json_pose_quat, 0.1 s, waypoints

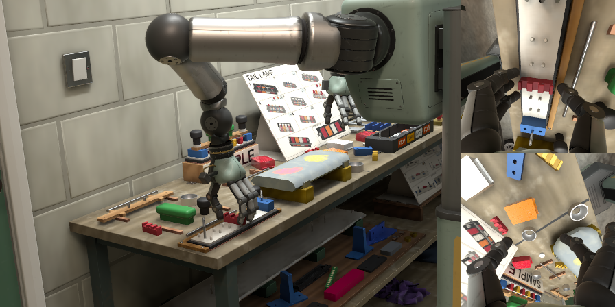R 464 -421 134, 5 13 -99, -85 53 3, 81, tips 0 -54 145, 23 102 129, 0 45 146, -23 102 129. L 399 224 38, -12 -2 -99, 99 -2 -12, 73, tips 0 43 145, 23 -39 146, 0 -48 147, -23 -38 146. Base. Camera -563 1442 585, 60 -76 -25, -79 -60 -6
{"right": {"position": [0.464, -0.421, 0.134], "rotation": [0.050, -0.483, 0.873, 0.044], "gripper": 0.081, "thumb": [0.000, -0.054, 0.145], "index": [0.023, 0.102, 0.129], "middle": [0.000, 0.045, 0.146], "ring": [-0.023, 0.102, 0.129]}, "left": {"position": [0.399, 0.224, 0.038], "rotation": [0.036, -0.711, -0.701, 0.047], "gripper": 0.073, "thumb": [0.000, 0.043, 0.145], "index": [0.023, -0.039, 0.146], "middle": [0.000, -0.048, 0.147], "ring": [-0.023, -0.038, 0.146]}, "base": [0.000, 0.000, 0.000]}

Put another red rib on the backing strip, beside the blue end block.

{"right": {"position": [0.481, -0.427, 0.124], "rotation": [0.071, -0.412, 0.907, 0.052], "gripper": 0.071, "thumb": [0.000, -0.045, 0.145], "middle": [0.000, 0.042, 0.146]}, "left": {"position": [0.399, 0.224, 0.048], "thumb": [0.000, 0.044, 0.145], "index": [0.023, -0.041, 0.146], "ring": [-0.023, -0.042, 0.147]}, "base": [0.001, 0.000, 0.000]}
